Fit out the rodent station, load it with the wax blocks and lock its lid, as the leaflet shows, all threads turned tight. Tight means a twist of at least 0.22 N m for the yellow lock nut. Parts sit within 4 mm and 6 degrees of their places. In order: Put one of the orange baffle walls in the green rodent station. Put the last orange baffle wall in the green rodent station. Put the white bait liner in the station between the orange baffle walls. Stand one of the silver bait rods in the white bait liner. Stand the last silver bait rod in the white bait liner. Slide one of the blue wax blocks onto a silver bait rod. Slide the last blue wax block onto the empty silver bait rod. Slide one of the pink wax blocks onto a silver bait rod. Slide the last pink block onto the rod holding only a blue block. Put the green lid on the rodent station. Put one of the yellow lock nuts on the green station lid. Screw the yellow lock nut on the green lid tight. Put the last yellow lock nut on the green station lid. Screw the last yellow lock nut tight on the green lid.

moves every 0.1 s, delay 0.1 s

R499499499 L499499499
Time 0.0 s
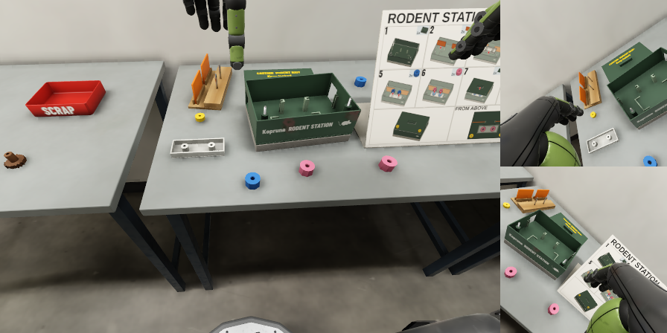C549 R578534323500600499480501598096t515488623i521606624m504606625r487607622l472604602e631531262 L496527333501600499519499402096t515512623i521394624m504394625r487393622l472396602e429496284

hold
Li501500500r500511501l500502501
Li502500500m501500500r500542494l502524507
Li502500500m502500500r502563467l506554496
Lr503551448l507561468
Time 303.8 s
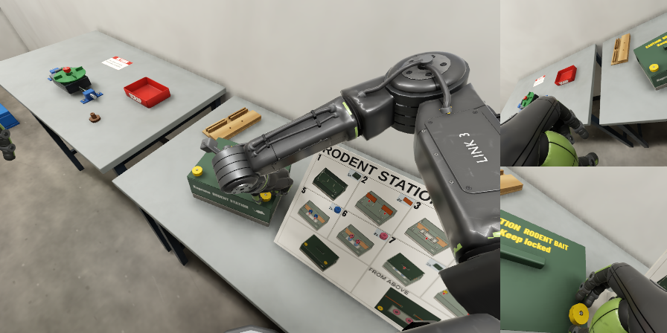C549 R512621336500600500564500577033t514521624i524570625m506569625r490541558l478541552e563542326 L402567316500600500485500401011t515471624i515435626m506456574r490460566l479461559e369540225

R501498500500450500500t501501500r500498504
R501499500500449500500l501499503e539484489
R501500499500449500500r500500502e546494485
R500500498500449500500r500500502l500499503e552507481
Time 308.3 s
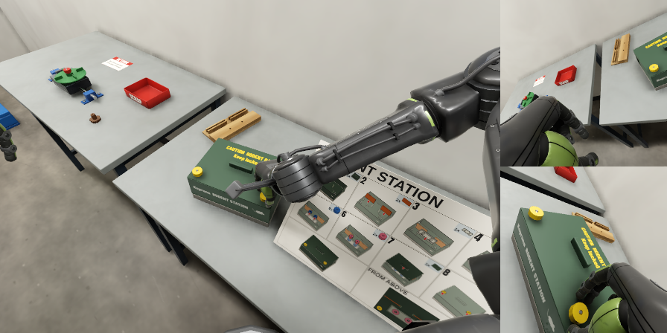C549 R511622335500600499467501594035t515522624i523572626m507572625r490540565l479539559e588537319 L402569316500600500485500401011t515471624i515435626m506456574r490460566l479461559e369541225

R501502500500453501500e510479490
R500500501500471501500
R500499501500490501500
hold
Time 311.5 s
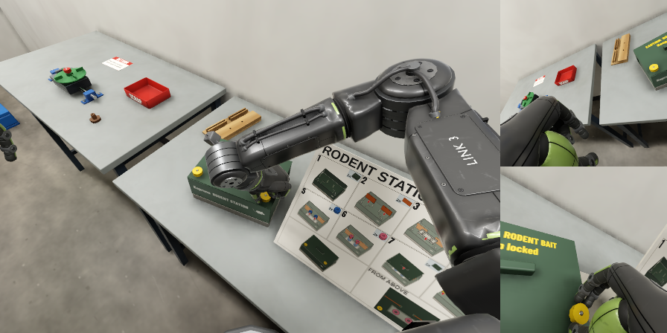C549 R512622336500600500581500559027t514524624i524566625m506567625r490542556l478542551e561544326 L402568316500600500485500401011t515471624i515435626m506456574r490460566l479461559e369541225

R501499499500449500500t501499500i500503500r500499505l501498506
R500499499500449500500i500502500l501500503e536483492
R500498499500449500500r500500502l500500503
R500500499500449500500r500500502l500500502e546497485
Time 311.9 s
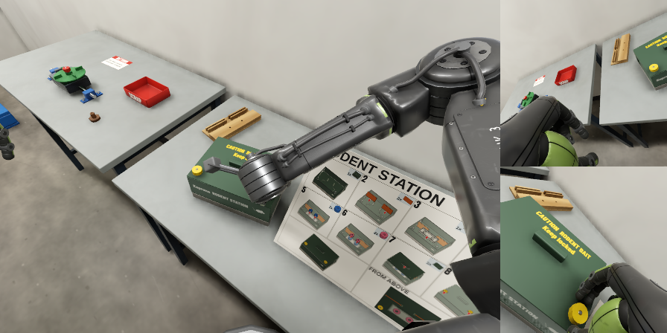C549 R512621336500600500523500597035t515521624i524571625m506571625r490540561l479540556e573537324 L402567316500600500485500401011t515471624i515435626m506456574r490460566l479461559e369541226

R501501499500450500500r500500502e552508481
R501500499500449500500r500500502
R500500499500449500500r500500502l501500501
R500501499500453501500r500500502
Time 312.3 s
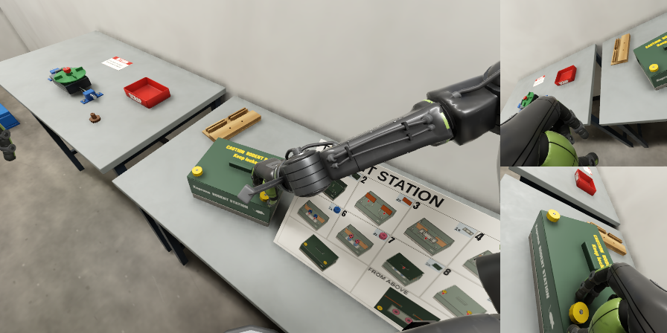C549 R511622335500600499449501586035t515521624i524572626m506571625r490540564l478540558e592537316 L402568316500600500485500401011t515471624i515435626m506456574r490460566l479461559e369541225

R500500501500470501500
hold
hold
R501500499
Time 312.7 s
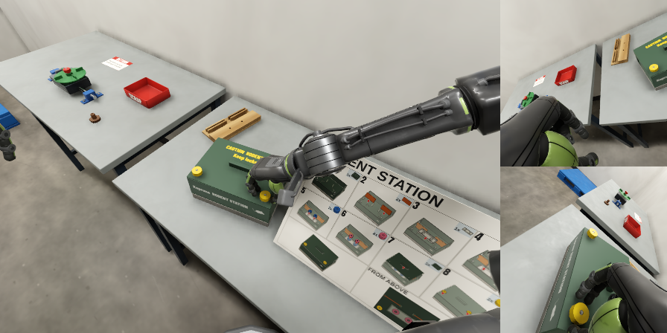C549 R511622335500600500417500555035t515522624i524572626m506571625r490540566l479540559e595531314 L402568316500600500485500401011t515471624i515435626m506456574r490460566l479461559e369541225

Rt500505500i500494500m500495500
hold
R501500498500502500500i500494500m500494500
R500500498500504500500t500499500m500497500e504510500
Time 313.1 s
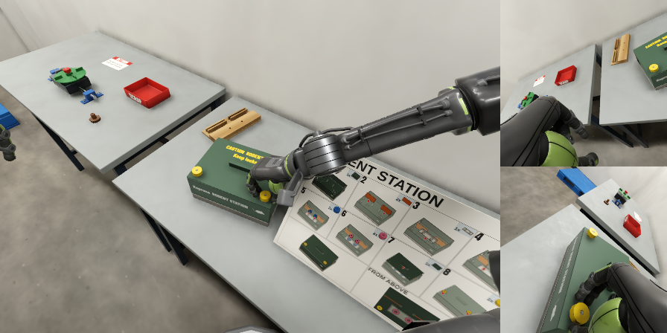C549 R511622335500600499417500556028t515525624i524567626m506568626r490540566l479540559e595531314 L402568316500600500485500401011t515471624i515435626m506456574r490460566l479461559e369541225

R500499499500506500500t501514497i499493498m500494498r500500499e507515499
R501499500500511501500t504534487i497484494m499485493r500500497l500500498e508523498
R502499500500519501500t507550472i496476489m499477487
R502499500500533500500t507547474i497478490m499479488r500500497l500500497
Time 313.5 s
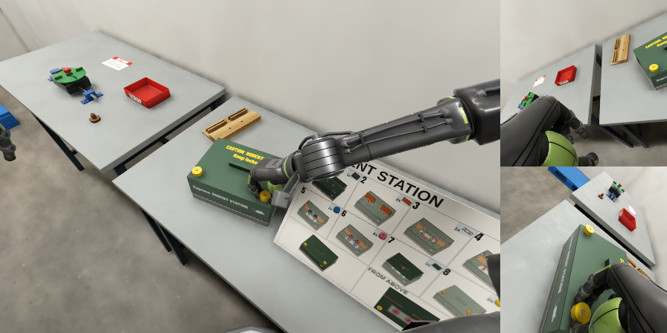C549 R511623335499600499423500564020t515528624i523562624m506563624r490540565l479540559e598537313 L402568316500600500485500401011t515471624i515435626m506456574r490460566l479461559e369541225

R503499502501545499500t505544475i498475489m500476487r500500497
R504499503501551500500t500539479m503478489l501501498e470518518
R504499503501552500500t494531485i496483493m502482492r500500497l501501498e460512520
R504499502500552500500t492526489i495489496m500485494l500501498e454512518
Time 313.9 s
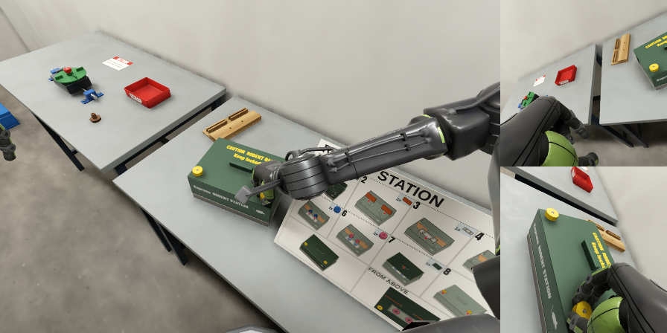C549 R511623335499600499471500596011t523534623i526558624m505563624r490540561l479540556e592547318 L402568316500600500485500401011t515471624i515435626m506456574r490460566l479461559e369541226

R505499501500552499500t490520492i496493497m502489495r500501497l500500498e454511515
R505499501500552499500t489512496i497496499m502492497r500501497l500500498e456513511
R506500500500552499500t490507497i498498499m502494497l500501498e459509508
R507500499500552499500t493505498i499501500m501495498r500501498l500501498e460492507
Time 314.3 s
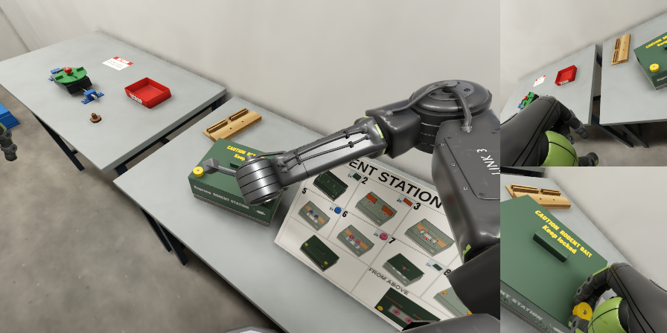C549 R511623336499600500544501590015t518532623i524558624m505564625r490541558l479541553e574552324 L402569316500600500485500401011t515471624i515435626m506456574r490460566l479461559e370541225

R506499497500548499500t495504499i499503501m501496499e462478506
R505498497500530500500t496510498i499499500m500493498r499502499e477481502
R503499498500512500500t498519494i499494498m499490496r499501500
Rt500525491i499490496m499488494
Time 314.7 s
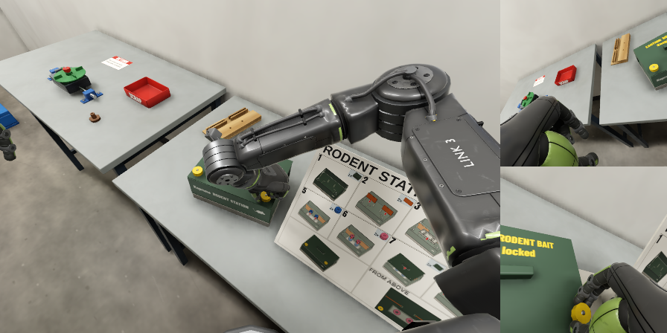C549 R512622336500600501589500546020t514527624i523561625m507564625r490542556l478542551e560546326 L402568316500600500485500401011t515471624i515435626m506456574r490460566l479461559e369541225

Rt501523492i499493497m499489495
Rt501518495i499494499m500490497
R503499498499499500500t500506499i499498500m500497499
R502499498499496500500t500499500i500501500m500501500
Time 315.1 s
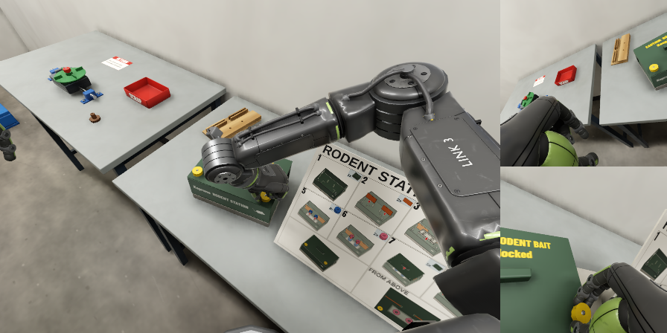C549 R512623336500600501590500544019t514528624i524560625m507564625r490543556l478542551e559546326 L402568316500600500485500401011t515471624i515435626m506456574r490460566l479461559e369541225

R502498499499488500500t499497500i500503500m500503500
R502497499500477500500t499495500i500505500m500505500
R501497499500464500500t500494500i500510500m500507500r500499502l500499504
R500498499500454500500t501495500m500505500r500498506l500499503e523481497
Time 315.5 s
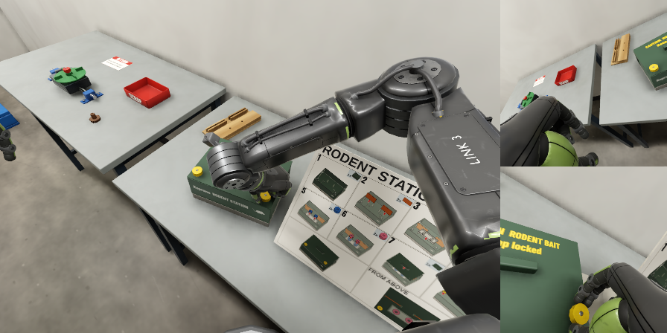C549 R512622336500600500576500565028t513523624i524564625m507568625r490543556l478542551e561544326 L402568316500600500485500401011t515471624i515435626m506456574r490460566l479461559e369541225

R501499499500450500500t501499500r500498506l501498506
R501499499500449500500t501501500r500500502l501499503
R501500499500449500500r500500502l500500503e539487488
R500499498500450500500r500500502l500500502e545495485
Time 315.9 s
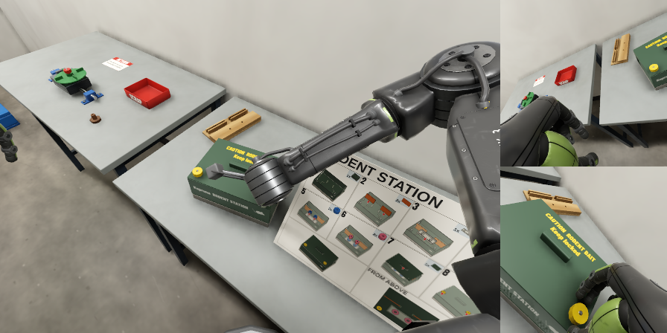C549 R511623335500600499513501599035t514521624i524571625m507572625r490541562l478540557e574539324 L402569316500600500485500401011t515471624i515435626m506456574r490460566l479461559e369541225

R500499497500450500500r500501503l501499502e551507481
R500499498500449500500r500500502l501500501
R501502499500449500500r500500502l501500501
R500502500500453501500
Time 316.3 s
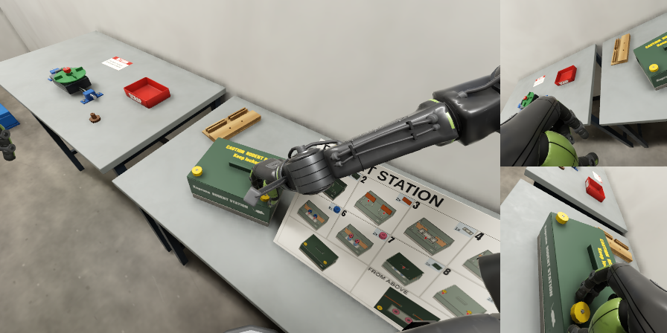C549 R511622335500600499442501581035t515522624i524572625m507572625r490541565l479539559e592537317 L402568316500600500485500401011t515471624i515435626m506456574r490460566l479461559e368541225

R500500501500470501500r500499501
hold
hold
hold
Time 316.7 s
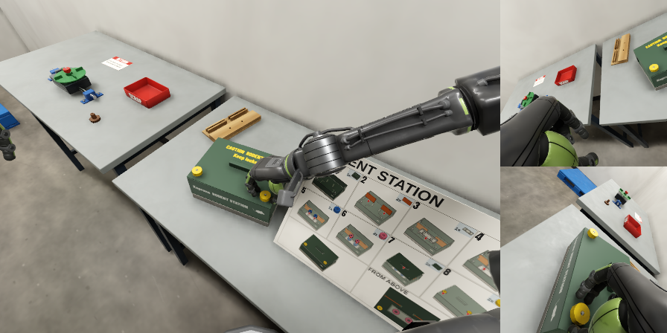C549 R511622335500600500417500555035t515522624i524572625m507572625r490540566l479539559e595531314 L402568316500600500485500401011t515471624i515435626m506456574r490460566l479461559e369541225

R501500499t500505500i500495500m500495500
R501500499500502500500i500491500
R501500500500504500500t500505500i500496500m500495500e504509500
R501499499500506501500t501500500i500496500m500495500e508514498
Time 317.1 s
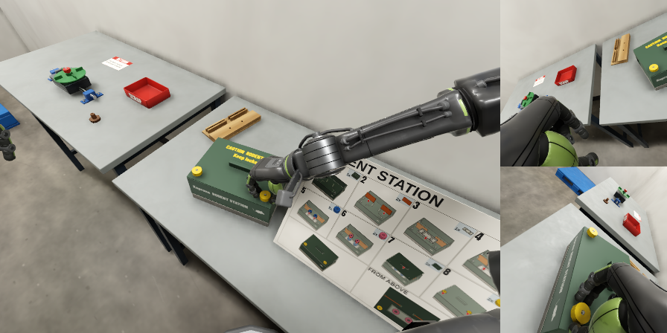C549 R511623335500600499418500557027t515525625i524565625m507567625r490540566l479539559e595532314 L402568316500600500485500401011t515471624i515435626m506456574r490460566l479461559e369541225

R501499499500511501500t501507498i499499499m500497499e508522498
R501500500500519500500t503526492i498489497m499490496r500501498l500500498
R502499500500533500500t506545479i497480492m499482490r500500497
R501499500500545500500t510556464i496473487m498474485r500500497l501500497
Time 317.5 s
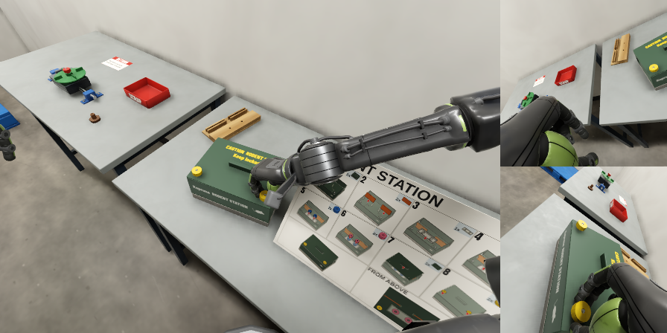C549 R511623335500600499433501574023t512526624i524563624m506564625r490540565l479539558e598539314 L401568316500600500485500401011t515471624i515435626m506456574r490460566l479461559e368541225

R501499501501551500500t512554467i496474488m498476486r500500497e468520519
R500499500501552500500t515546473i495473488m498477488r500500497l501501498
R501498500501551500500t517538481i496479492m497481491r500500497l500500498e454510519
R501498500501552500500t518533486i497483494m498484493r500500497l500500498e452508516 Le500500500
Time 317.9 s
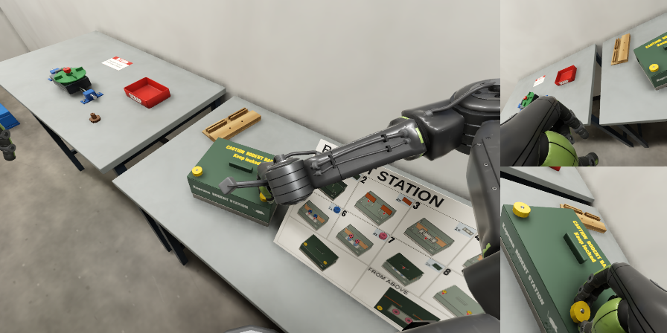C549 R511623335499600499499501600013t504533622i524561624m506561623r490540561l479540555e587548320 L402568316500600500485500401011t515471624i515435626m506456574r490460566l479461559e369541225

R501498500501552500500t518526490i497487495m501490496l500500498
R500499501500551500500t517518495i497490497m503498500r500501497l500501498e459507509
R499499502500551500500t514510498i498493498m502501501l500501498e457490507 Le500501500
R499499502500548500500t511504500i499496499m502505502r500501497l500501498e461477506
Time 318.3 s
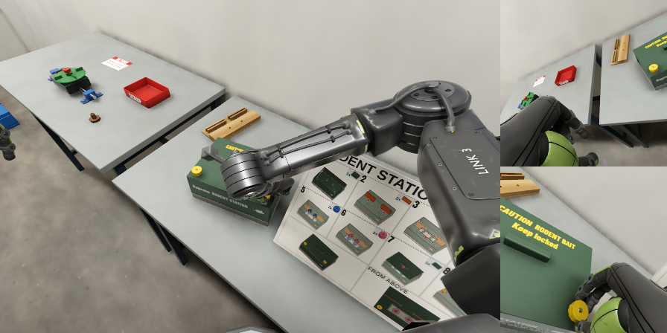C549 R512622335499600500568500574014t509531623i524563625m505558623r490540558l478540553e569552325 L402567316500600500485500401011t515471624i515435626m506456574r490460566l479461559e368541226

R499499503501531500500t509503500i499496499r500501498l500501498
Rt507503500i499497499m501505501r500502500l500501500e491494501
Ri499495499m500499500r500501502l501500502
Rt507508498i499493498m499496498
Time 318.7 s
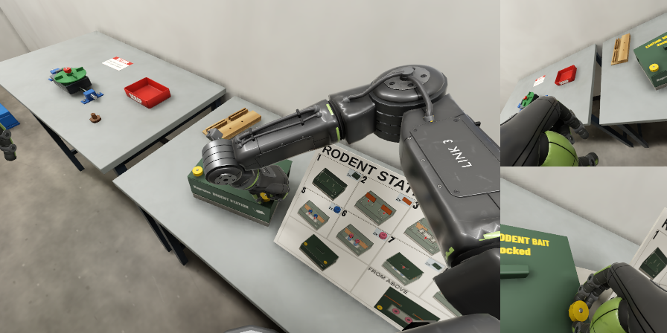C549 R512623335500600500589500545020t511529624i524564625m506564625r490542556l478542551e559547327 L402568316500600500485500401011t515471624i515435626m506456574r490460566l479461559e369541226

Rt505508498i499494498l500500501
Rt502503500i500499500m500500499r500500499l500500499
R501499502500497500500t500499500i500502500m501503501
R501498501500488500500t500497500i500504500m501505501l500500499
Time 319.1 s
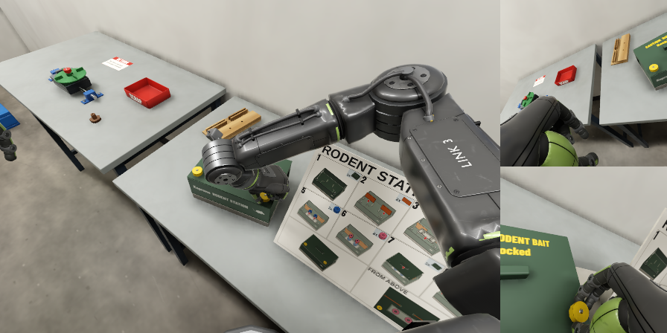C549 R512623335500600500589500545020t511528624i524563625m506563624r490542557l478541552e559547326 L402568316500600500485500401011t515471624i515435626m506456574r490460566l479461559e369541226

R501496501500477500500t501495500i500506500m500506501r500500499
R501497500500465500500t503494500i500507500m500507500r500500503l500500502e513485498
R501498499500455500500t503496500r500499504l500499503
R501499498500450500500t503499500e531482495
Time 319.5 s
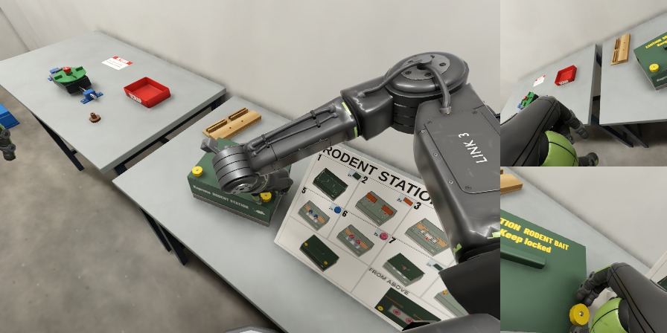C549 R512622336500600500564500577033t512522624i524570625m506570625r491542558l478541553e563542326 L402568316500600500485500401011t515471624i515435626m506456574r490460566l479461559e369541225

R501498499500449500500r500497504l501498504
R500499500500449500500e539485489
R500501499500449500500r500499503l501499503e546497485
R500499498500449500500e551506481
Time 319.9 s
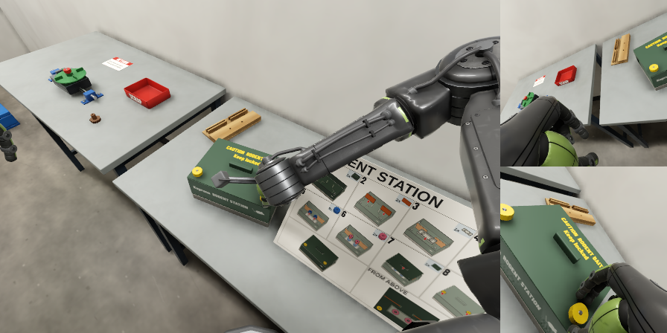C549 R511622335500600499494501600035t514522624i524571625m506572625r491539563l479539557e577536322 L402568316500600500485500401011t515471624i515435626m506456574r490460566l479461559e369541225

R501499498500449500500l500500502
R501501499500449501500r500501501
R500502500500453501500
R500501501500471501500r500501501
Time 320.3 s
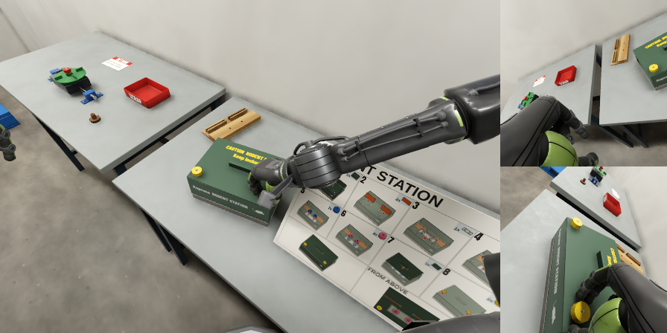C549 R511623335500600500428500569035t514522624i524571625m506572625r491540565l479539559e594535315 L402568316500600500485500401011t515471624i515435626m506456574r490460566l479461559e368541226

R500499501500489501500r499500501
hold
hold
R501499500500502500500t501505500i500496500m500496500
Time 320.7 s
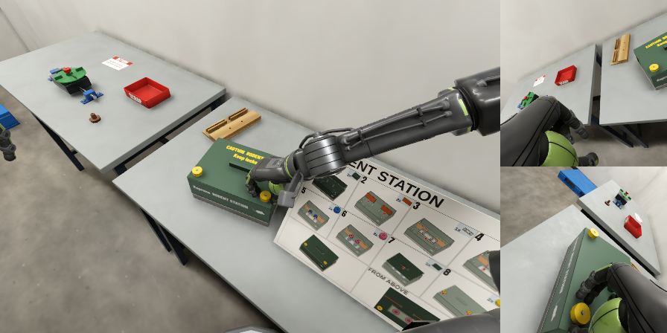C549 R511623335499600500416500555035t514522624i524571625m506572625r490540566l479539559e595531314 L402568316500600500485500401011t515471624i515435626m506456574r490460566l479461559e369541225

R502499500500503500500
R502499500500504500500t500505500i500496500m500496500e504509499
R501500500500505500500t500499500i500496500m500496500e506514499
R501500500500511500500i500496500m500496500e507522499
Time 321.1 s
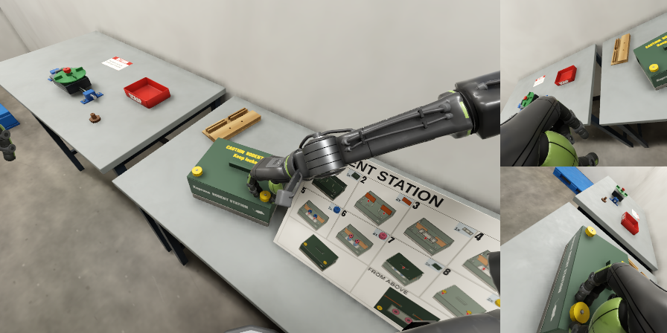C549 R511622335500600499419500559026t515526624i524567625m506567625r490540566l479539559e596533314 L402568316500600500485500401011t515471624i515435626m506456574r490460566l479461559e369541225

R502500499500520500500t500501500i500501500m500501500
R502500499500533500500t502517496i499494498m500495498r500501499l500500499
R501500499500545500500t504537486i498484494m499485493r500501498l500500498
R501500500501550501500t508550470i496474489m498476487r500500497l501500497e468519518
